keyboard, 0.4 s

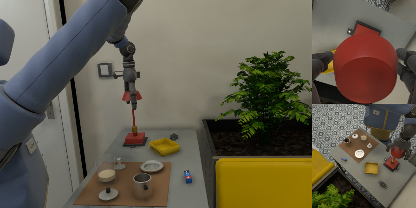R -134 243 1156, 1 100 1, -22 0 98, 116, tips 0 -70 177, 15 69 178, -15 69 178. Base. Camera 1279, -1 22 98, 100 6 0

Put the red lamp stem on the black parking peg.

> e6 x30 thumb 0 12 0 index 0 -17 0 middle 0 -18 0
